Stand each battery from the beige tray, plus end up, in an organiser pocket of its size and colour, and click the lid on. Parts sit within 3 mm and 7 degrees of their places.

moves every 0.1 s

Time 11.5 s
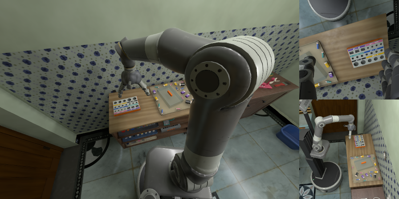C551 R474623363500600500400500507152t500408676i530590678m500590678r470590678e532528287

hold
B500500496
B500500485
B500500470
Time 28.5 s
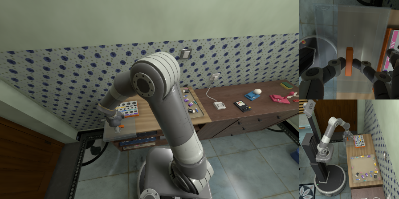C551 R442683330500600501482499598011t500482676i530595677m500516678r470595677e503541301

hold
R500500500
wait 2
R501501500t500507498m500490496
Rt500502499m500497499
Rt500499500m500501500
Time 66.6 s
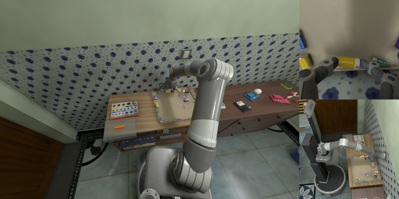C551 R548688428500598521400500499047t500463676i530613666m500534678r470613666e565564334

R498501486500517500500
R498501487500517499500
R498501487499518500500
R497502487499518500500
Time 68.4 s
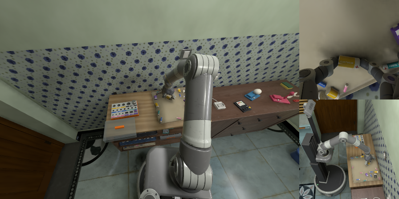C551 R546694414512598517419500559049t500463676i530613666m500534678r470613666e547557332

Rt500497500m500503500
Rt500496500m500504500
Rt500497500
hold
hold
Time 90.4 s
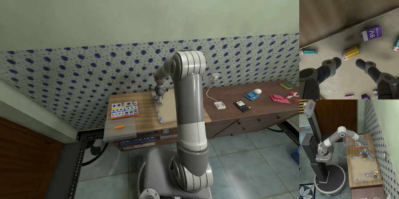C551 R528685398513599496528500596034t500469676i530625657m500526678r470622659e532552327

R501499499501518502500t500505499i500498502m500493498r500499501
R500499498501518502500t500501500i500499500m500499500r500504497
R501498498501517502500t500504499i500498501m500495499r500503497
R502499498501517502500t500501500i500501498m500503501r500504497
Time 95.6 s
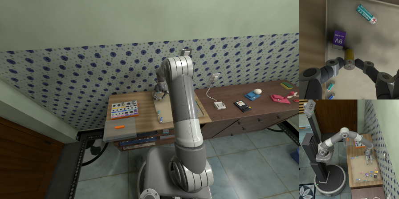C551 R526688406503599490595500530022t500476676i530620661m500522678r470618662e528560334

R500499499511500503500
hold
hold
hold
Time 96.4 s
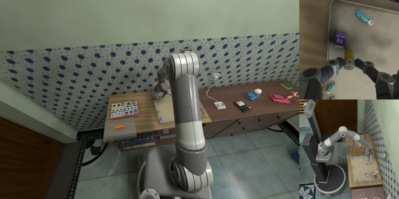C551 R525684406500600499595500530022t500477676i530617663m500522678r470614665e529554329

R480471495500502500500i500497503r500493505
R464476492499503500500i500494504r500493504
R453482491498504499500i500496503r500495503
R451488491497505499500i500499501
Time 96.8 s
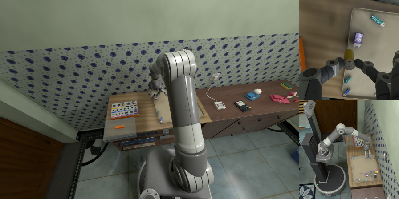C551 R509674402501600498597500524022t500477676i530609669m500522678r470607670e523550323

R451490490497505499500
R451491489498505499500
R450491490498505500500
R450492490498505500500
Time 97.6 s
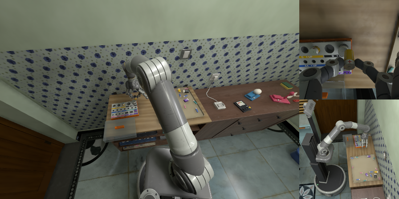C551 R464668393502600491600499509022t500477676i530613667m500522678r470606670e503555320

R449498489498504500500
R450498489498505500500
R450499490498505500500
R450501490498505500500
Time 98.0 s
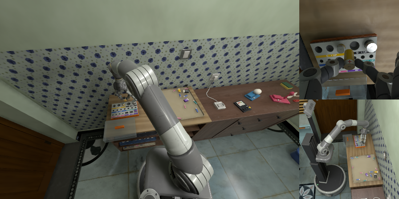C551 R445668389502599488600498502022t500477676i530613667m500522678r470606670e493562320

R450501490498505501500
R451502490498505501500
R455507491498505500500
R460514492498504500500
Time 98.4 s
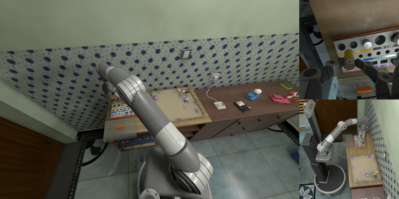C551 R421670384502599484600497494022t500477676i530613667m500522678r470606670e482575321

R476518495499502501500
R493518499
R501510501
hold
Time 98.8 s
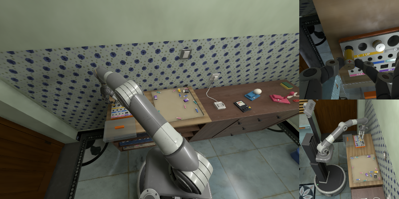C551 R417676383501599483600498493022t500477676i530613667m500521678r470606670e478582322

R500500500
hold
hold
R501503500m500495499
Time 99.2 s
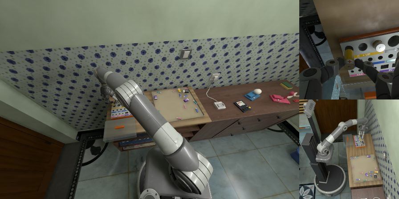C551 R417676383500599484600498493022t500477676i530613667m500521678r470606670e479582322

R501507500499500500500i500502498r500501499
R501508500t500503499i500503498r500502499
R501507501499500500500m500495499r500503498
R501505500i500505496r500504498
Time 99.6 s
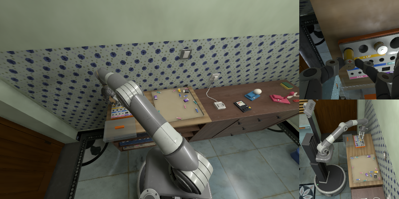C551 R417680383501598482600498493022t500477676i530613667m500522679r470608669e478584323

R500504499
R500503497m500496498r500502499
R500502496i500504497r500501499
R500502498
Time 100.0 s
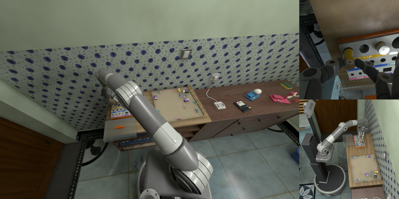C551 R417681382500598482600498493022t500477676i530614666m500522678r470611668e478584323

R501504501
R501505503
R501503505
R501502505
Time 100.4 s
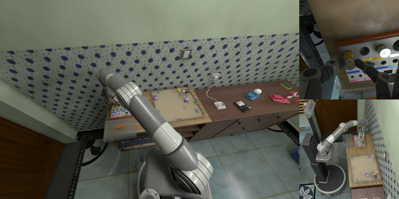C551 R417683384501598482600498493022t500477676i530617664m500522678r470611667e478586324

R501503504
R501504502m500496499r500501499
R500504500
R500503500
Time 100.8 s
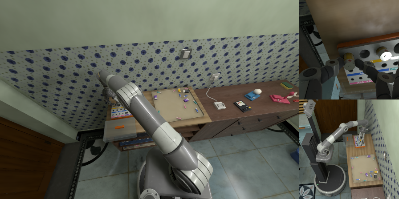C551 R417685385501598482600498493022t500477676i530617664m500522678r470612666e478587325

hold
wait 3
Rt500502499m500497499
Rt500501500m500499500
Rt500499500m500501500
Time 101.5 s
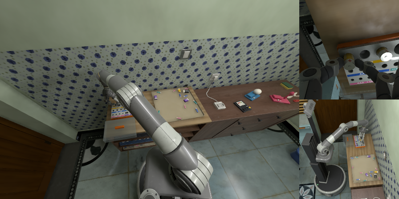C551 R417685385500598482600498493023t500476676i530617664m500522678r470612666e478588325

Rt500498500m500502500
Rt500498500m500502500
hold
R500498499t500499500
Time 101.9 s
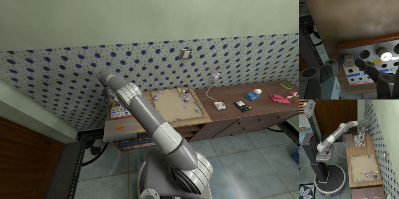C551 R417685385501598482600498493027t500474676i530617664m500524679r470612666e478588325

R500488499
R503479500501501500500
R516476504501507500500i500501499r500502499
R531480509501513500500t500497500i500504496m500503500r500507495
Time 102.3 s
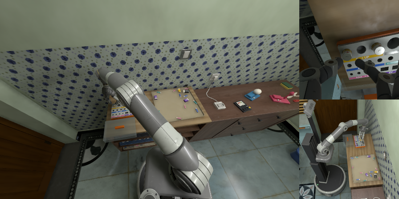C551 R420678385500599483599498488028t500474676i530617664m500524679r470613666e480581323

R542488513502516500500t500488500i500506495m500512500r500509493
R545496513502517500500i500508493r500508494
R543500512502518499500i500508493r500506495
R543501512502518499500i500504496
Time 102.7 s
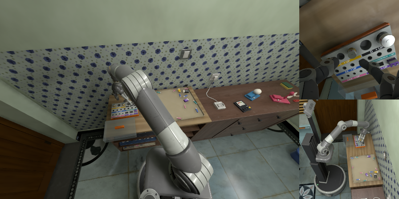C551 R439675391496599487593499463049t500463676i530622660m500535679r470623659e489568322

R544502512502518499500i500503497
R545502513502518499500i500503497r500501499
R544502513502518498500i500505496e516488501
R543503513502518498500
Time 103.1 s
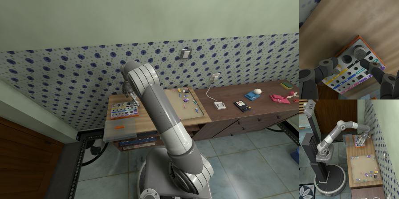C551 R458676397494599492579499439051t500462676i530622659m500536679r470624657e496561321

R544504513502518498500i500502498
R544504513501518498500
R543505512501518498500
R543506512502517498500
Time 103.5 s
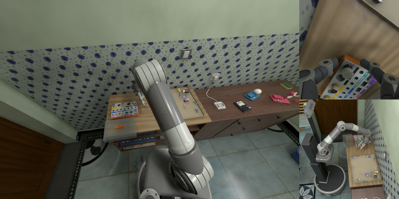C551 R477678402495600495559499419051t500462676i530624657m500536679r470624657e501559323

R543506513502518498500
R543507513501518498500
R544508513501518497500
R543508513501518497500
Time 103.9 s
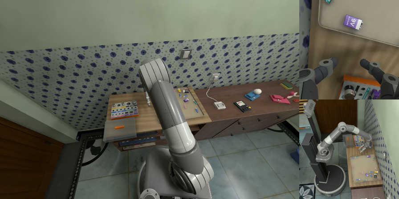C551 R497681408497600499534500406051t500462676i530624657m500536679r470624657e505560325

R541507512501517498500
R538507512501516498500
R528510508501511498500
R514513504500506499500
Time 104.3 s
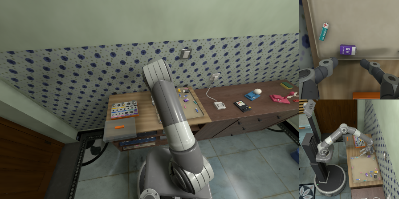C551 R512685413499600500512500401051t500462676i530624657m500536679r470624657e507563330

R506509502
hold
hold
hold
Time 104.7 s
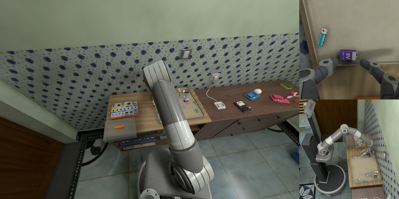C551 R514687414500600500510500400051t500462676i530624657m500536679r470624657e508564331

hold
R499508500
R499514500500499500500
R500515500
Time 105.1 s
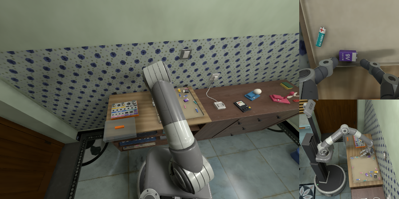C551 R514690414500600500510500401051t500462676i530624657m500536679r470624657e507566332

R500510500
R500508499
R500507500
hold
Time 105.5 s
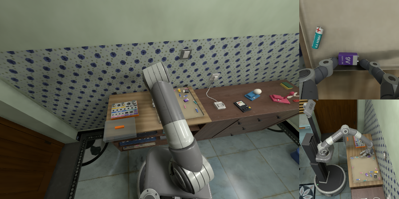C551 R514694414500600500511500401051t500462676i530624657m500536679r470624657e507568333

R500501500
R500501500t500506500m500494500
hold
hold
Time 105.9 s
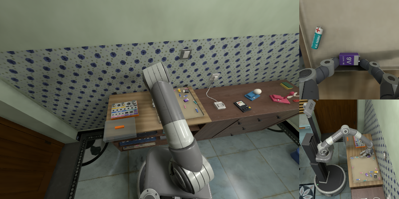C551 R514694414500600500510500401047t500466676i530624657m500535679r470624657e507568334

Rt500502499m500493499
Rt500503499i500499501m500494498r500499501
Ri500494505m500493498r500495504
Rt500504499i500493506r500494505
Ri500493506r500493505
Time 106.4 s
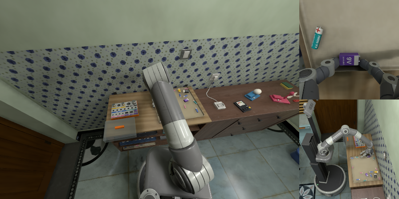C551 R514694414500600500511500401045t500466676i530620661m500534678r470620660e507568334

Ri500493505r500494505
Ri500496503r500495504
Ri500497502r500496503
R502494498i500497502r500494504
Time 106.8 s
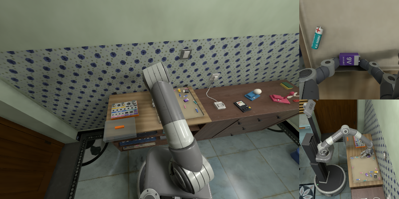C551 R514694413500600500511500401045t500466676i530614666m500534678r470613666e507568333

R504482495
R512477486
R524482473i500498501e513471482
R530493466500501500500e516473483
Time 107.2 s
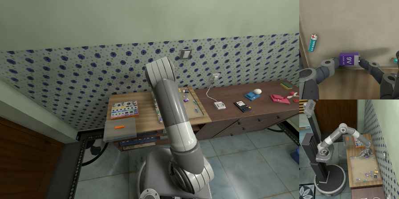C551 R521687405500600500510500401045t500466676i530610668m500534678r470610668e510559328

R531503465
R523511473
R512516486
R503516496
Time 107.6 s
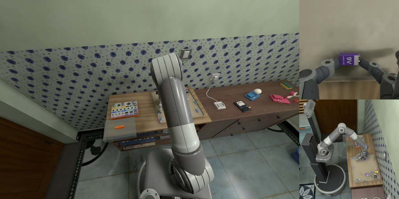C551 R529692396500600500510500400045t500466676i530610668m500534678r470610668e515554325

R500513499
R500507500
R501502500
hold
hold
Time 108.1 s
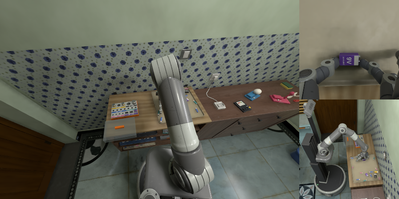C551 R529694396500600500510500400045t500466676i530610668m500534678r470610668e514556327

Rt500502499m500496499
Rt500501500m500499500
Rt500499500m500501500
Rt500498500m500502500
Rt500497500m500503500
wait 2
Rm500502500
R500498500
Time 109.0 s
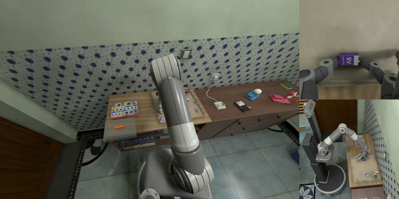C551 R530694396500600500510500400050t500463676i530610668m500537678r470610668e514556327

R500489500m500502500
R500480500500498500500t500498500i500506496m500499500r500506496
R500481499500491500500i500510493r500510493
R501488498500485500500t500504500i500514489m500496500r500514489
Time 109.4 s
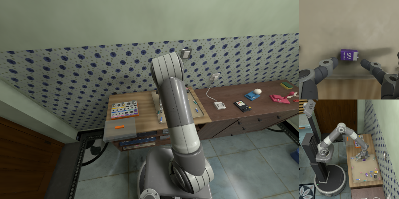C551 R529688396500600500516500401052t500462676i530615665m500537678r470615665e515552324

R502495498500483500500t500510500i500510492m500488500r500510492
R501498498500482500500t500503500i500505496m500497500r500505496
R501498499500482500500t500506499i500497503m500492498r500497503
R501498499500482500500t500504500i500500499m500495500r500501500
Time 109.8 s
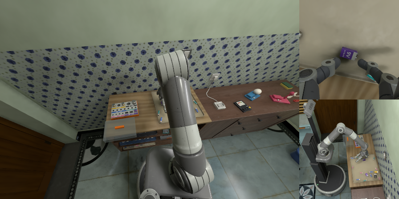C551 R530686395500600500542500409039t500468676i530624658m500530678r470623658e519550322

R501499499500482500500t500504499i500500499m500495499r500499500
R501499498500482500500t500502500i500502498m500500501r500502498
R501498498500482500500t500502500m500498500r500501499
R501498498500482500500t500505499i500502498m500493498r500501499
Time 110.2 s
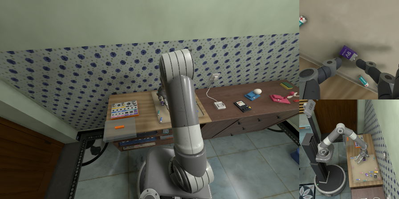C551 R530686394500600500566500425032t500471675i530620661m500526678r470621660e522549322

R501498499500482500500t500501500i500504496m500498500r500504497
R501499499500482500500t500504499i500502498m500494499r500502498
R501499498500482500500t500499501m500504502r500504496
R502499498499482500500
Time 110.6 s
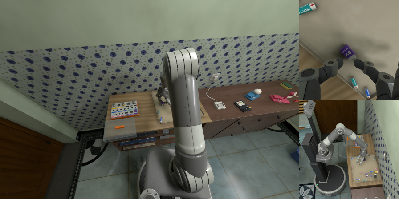C551 R531685393500600500584500446024t500474675i530619662m500521677r470623659e525548322

R501499499500482500500t500498501m500504501
R501499499500483500500
R501498498500482500500
R502498498500482500500
